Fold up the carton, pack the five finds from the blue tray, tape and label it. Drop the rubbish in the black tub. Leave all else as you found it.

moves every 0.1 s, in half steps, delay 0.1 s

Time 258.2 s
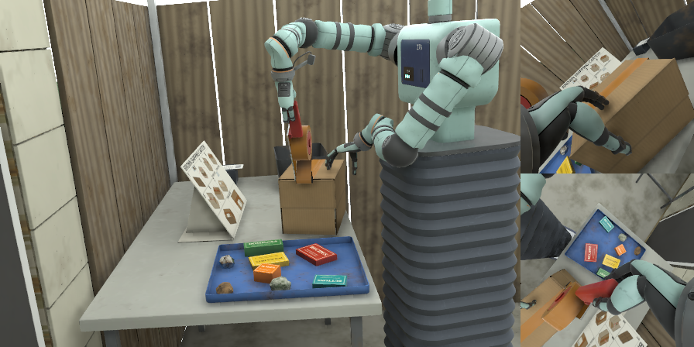C515 R520556635513568572481573434017t514523605i519553606m504554605e536500688 L561614686482596521591524466074t513504605i518418606m503417605e588579594

R497540471522500495500 L504520499
R493552467526500494500 Lm501507502
R495546475520500496500 Li500501500m501509502
R498530491514498498500 Li500502500m501511503
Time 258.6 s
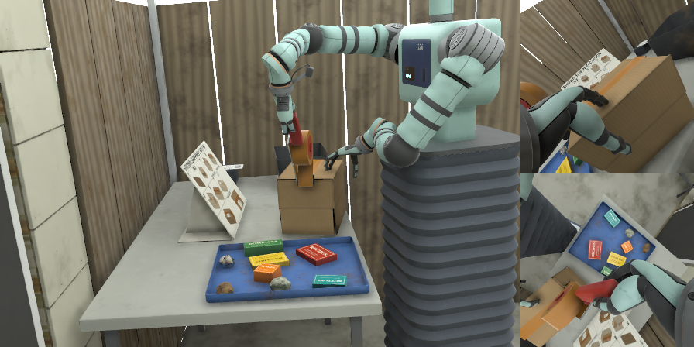C515 R519564629516558580484582445017t514523605i519553606m504554605e539506676 L561615686480595522590527467078t513504605i518416605m504410604e589579594

R502514506512498498500 Lm500512503
R503504510514500498500 Lm500513503
R501504504520500496500 Lm500514503
R500506503522500495500t500523492m501491497 Li499502500m500515502
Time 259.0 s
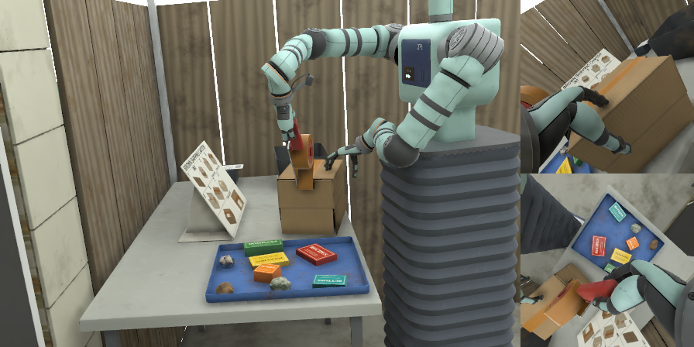C515 R519567629517550585485586452018t514524604i519555606m504555605e541509670 L561615686479595522590527467077t513504605i518417605m503411604e589579594

R501506504516500497500 Lm500516502
R501504507512500498500 Lm499517502
R503502510 Lm499517502
Lm498518502
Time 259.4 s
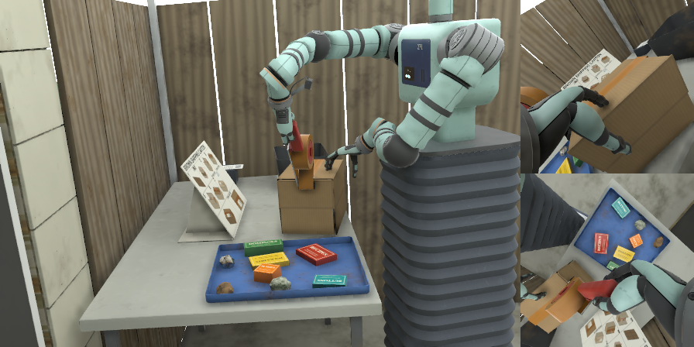C515 R519567628517546587486589456018t515525604i519556606m504556605e543511665 L561615686479595523590527466076t513504605i517419605m505413604e589579594

Rt499521493 Li500499500m498518502
Lm498519501
R501502510513500497500
R498504510519500495500 Lm498520501
